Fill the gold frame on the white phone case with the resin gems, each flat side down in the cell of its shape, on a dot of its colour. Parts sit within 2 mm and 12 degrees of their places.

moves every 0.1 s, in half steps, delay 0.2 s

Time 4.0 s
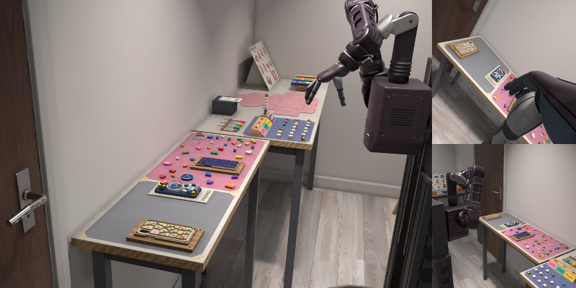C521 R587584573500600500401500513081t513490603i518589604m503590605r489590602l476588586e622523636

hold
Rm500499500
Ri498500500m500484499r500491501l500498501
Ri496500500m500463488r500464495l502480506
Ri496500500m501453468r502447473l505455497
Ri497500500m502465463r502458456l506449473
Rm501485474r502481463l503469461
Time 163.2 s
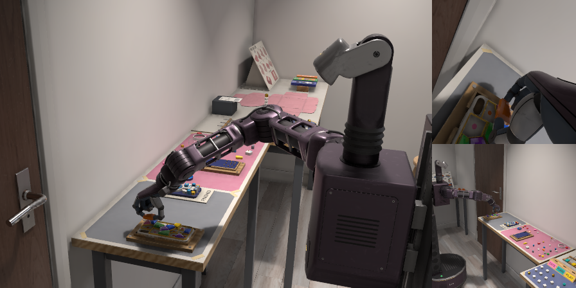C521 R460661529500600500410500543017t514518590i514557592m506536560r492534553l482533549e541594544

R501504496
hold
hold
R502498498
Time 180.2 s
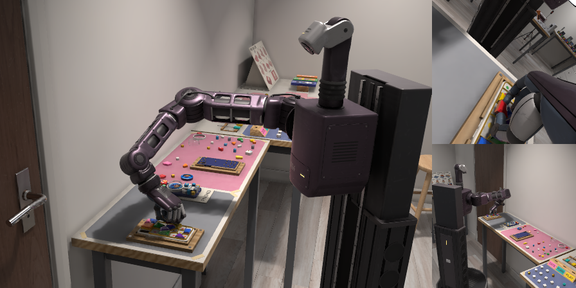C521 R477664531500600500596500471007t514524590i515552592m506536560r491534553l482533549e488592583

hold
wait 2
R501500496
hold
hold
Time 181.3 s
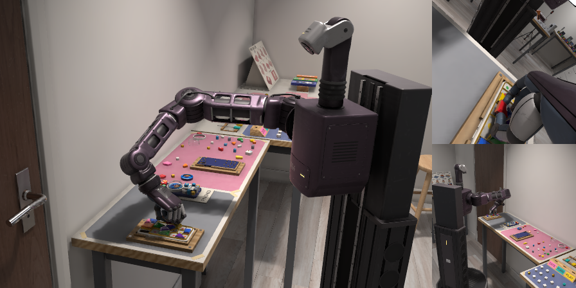C521 R477664531500600500596500471008t514524591i515553592m506536560r491534553l482533549e488592583

Rt500497500i500503500
Rt500498499i500504500
Rt500500499m500500501r500500501l500500501
Rt500501500m500500502
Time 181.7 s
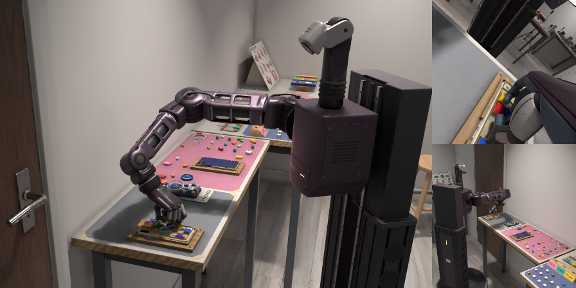C521 R477664531500600500596500471012t514521591i515555592m506536560r491534553l482533549e488592583

Rr500500501
Rr500500501
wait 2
R502482500t500499500i499500500
R501468506500504500500
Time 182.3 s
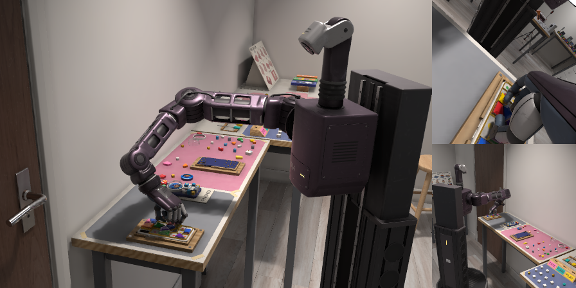C521 R477664531500600500596500470012t514522591i515558592m506536562r491534555l482533550e488592583

R497464526500516500500
R492470551500530500500e518480561
R485482587500548500500e531482588
R482492613500562498500
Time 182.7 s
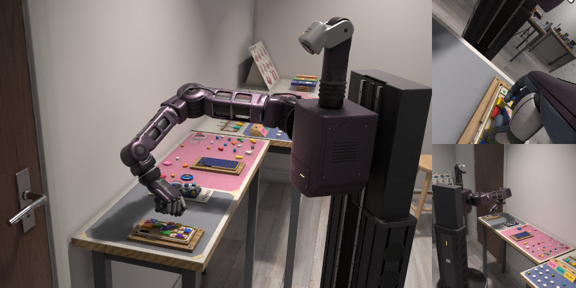C521 R475657536500600500592500460013t514521591i514558592m506536562r491534555l482533550e491588590

R479498626500568500500
R478500630500570500500e569504605
R476498630502572500500e577510597
R476498630502574500500
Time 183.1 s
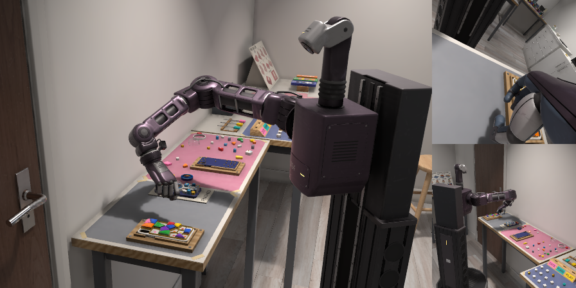C521 R471657562500600500563500423013t514521591i514558592m506536562r491534555l482533550e503588613

R476498632502574500500
R476500630500572500500
R478500622500568500500
R480500608502560500500
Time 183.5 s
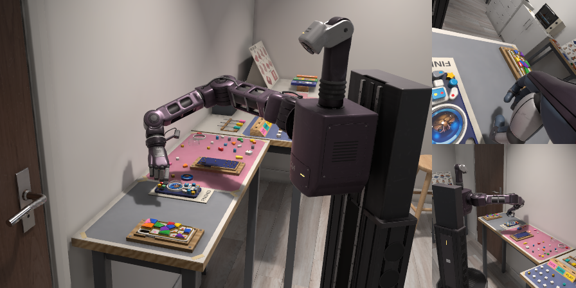C521 R465656590500600500515500401013t514521591i514558592m506536562r491534555l482533550e519591629

R484498578502544500500
R491498547502526500500
R496500522502512500500
hold
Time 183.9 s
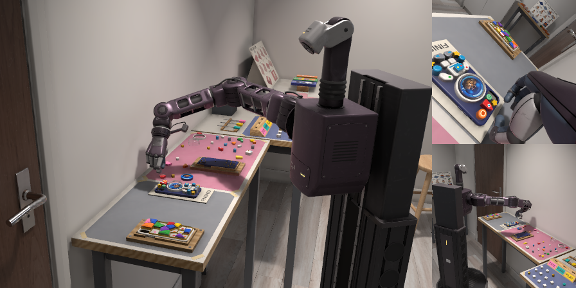C521 R462656607500600500481500402013t514521591i514558592m506536562r491534555l482533550e526593634

R500498498500500500500
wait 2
B499498498
B498492491
B495482481
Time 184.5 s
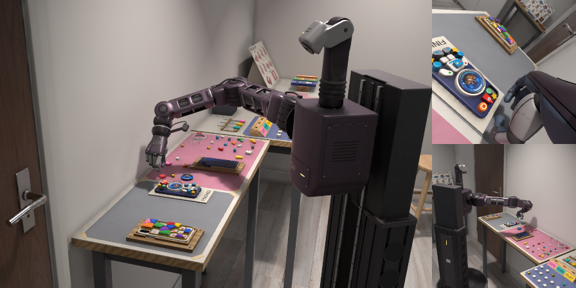C521 R462656609500600500480500402013t514521591i514558592m506536562r491534555l482533550e527593634

B492473471
B489465462
B487458455
B485452449
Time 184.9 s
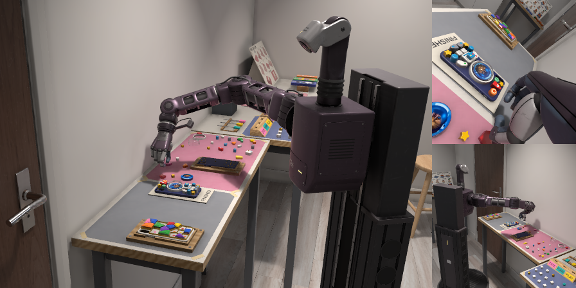C521 R467657626501600500473500404013t514521591i514558592m506536562r491534555l482533550e536593650

B484449445
B483447442
B482445440
R503498496 B482446441
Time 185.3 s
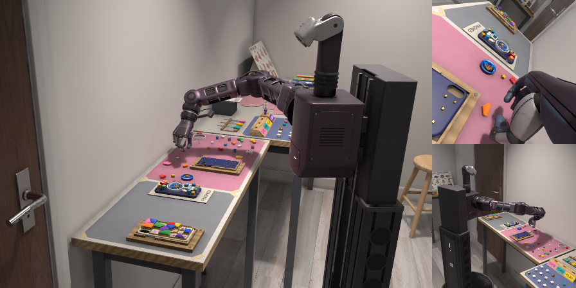C521 R486657667500600500458500409013t514521591i514558592m506536562r491534555l482533550e559593681

B483448444
B485453449
B487458455
B489465462
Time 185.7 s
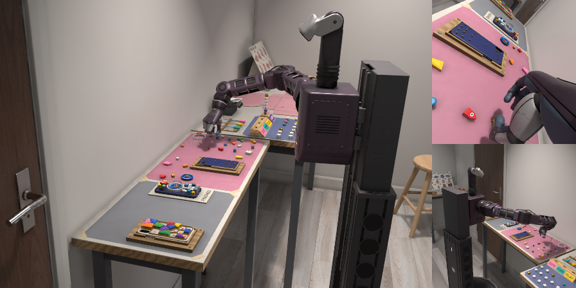C521 R515657708500600499443500418013t514521591i514558592m506536562r491534555l482533550e588593708

B491473471
B494482480
B498491490
hold
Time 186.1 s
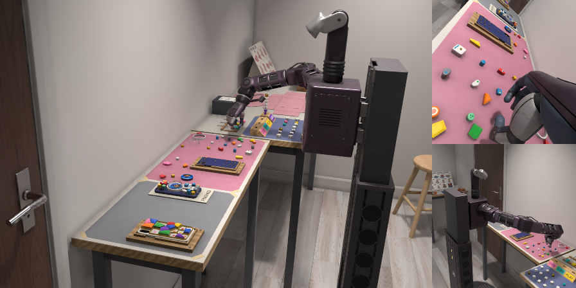C521 R535657730500600499434500424013t514521591i514558592m506536562r491534555l482533550e605593721

hold
hold
hold
R502502500
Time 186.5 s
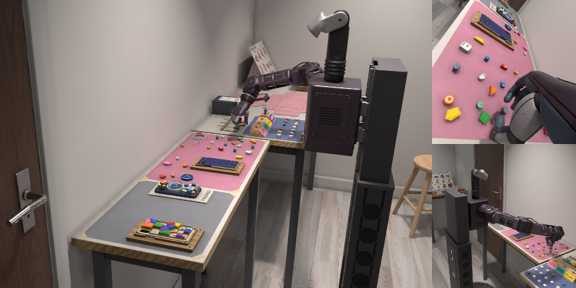C521 R537656731500600500434500425013t514521591i514558592m506536562r491534555l482533550e606593721

R500516498
R498532498
R498542498
R500546498
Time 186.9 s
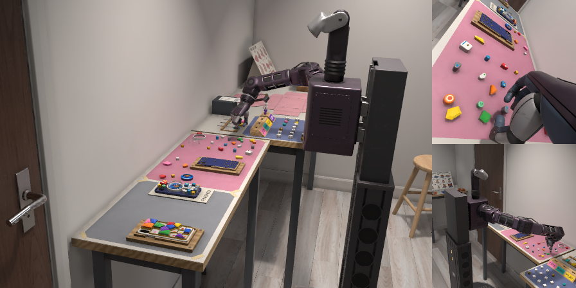C521 R537659731500600500434500425013t514521591i514558592m506536562r491534555l482533550e605594721

R500542498
R498538498
R498528498
R500518498
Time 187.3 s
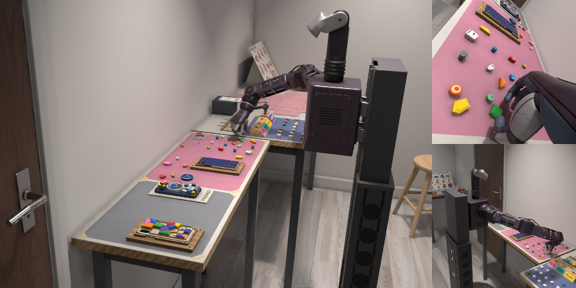C521 R537668731500600499434500425013t514521591i514558592m506536562r491534555l482533550e601597721

hold
R500502498
hold
hold
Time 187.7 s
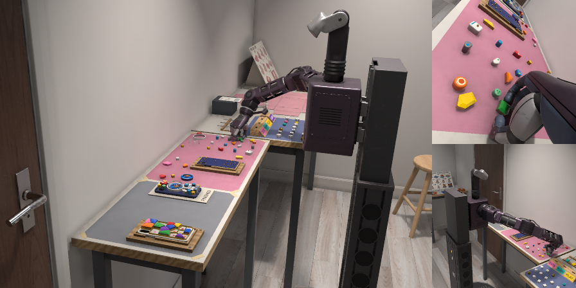C521 R537672731500600500434500425013t514521591i514558592m506536562r491534555l482533550e600598721

R500498498i500501500
hold
hold
R498498498
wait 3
Rt501505500i501495500
hold
Ri500495500
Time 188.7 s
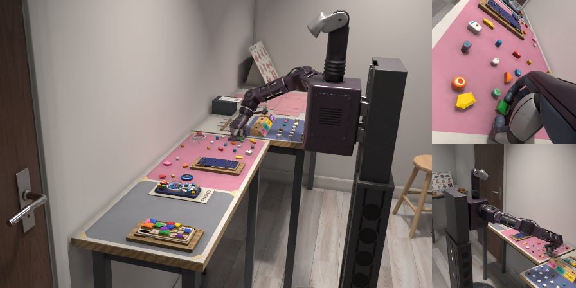C521 R536672731500600500434500425014t514521591i514558592m506536562r491534555l482533550e600598721

Rt500502500i500495500
Rt499497500i500499500
Rt499498499i500499499m500500499
R500498498t500500499i500498499r500500499l500500499
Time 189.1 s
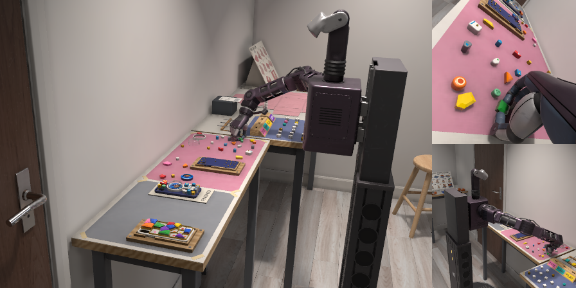C521 R536672731500600500434500425007t515525591i515553592m506536562r491534555l482533550e600598721

Rm500500498
hold
Rr500500499
hold
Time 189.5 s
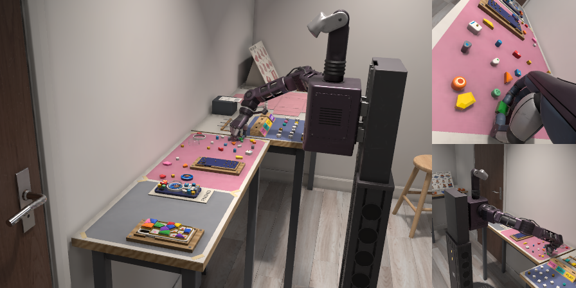C521 R536671731500600500434500425008t514524590i515552592m506536561r491534554l482533549e600598721

R500496498
R501480496
R498460491500502500500
R489440473500512500500
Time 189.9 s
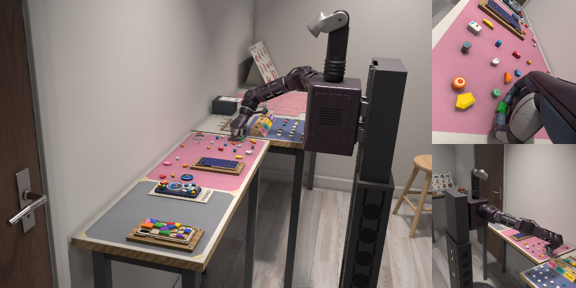C521 R536670731500600500434500425007t515524590i515552592m506536560r491534553l482533549e601597721

R479432451500526500500
R465448422502544500500
R453468399500556498500
R451484396498556500500
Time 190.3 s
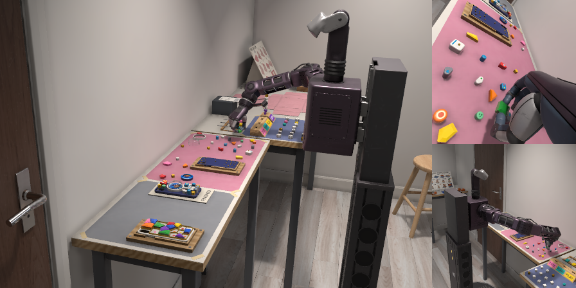C521 R532658722500600501421501438007t515524590i515552592m506536560r491534553l482533549e609594721

R454494405498552502500
R459500410500550502500
R459500410500550500500
R459498410500550500500e435504499
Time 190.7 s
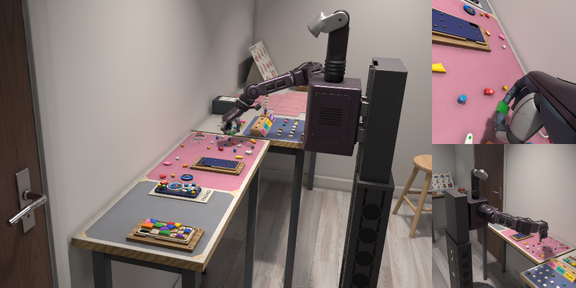C521 R523657702501600501404501472007t515524590i515552592m506536560r491534553l482533549e606593721

R455498407500554500500
R447500396500562502500
R440498382500570502500
R438498373500572502500e322500430
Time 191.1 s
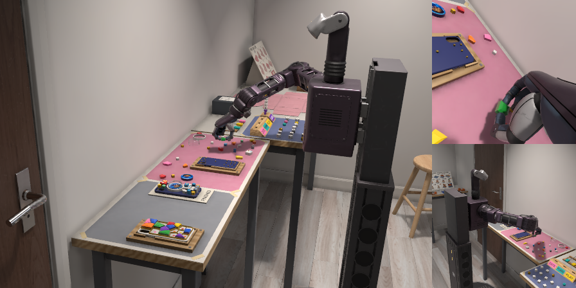C521 R513657682501600501401501510007t515524590i515552592m506536560r491534553l482533549e588593719

R441500376500570502500
R445500385500564502500
R456500404500556500500e365404361
R470494437504540501500e414416387
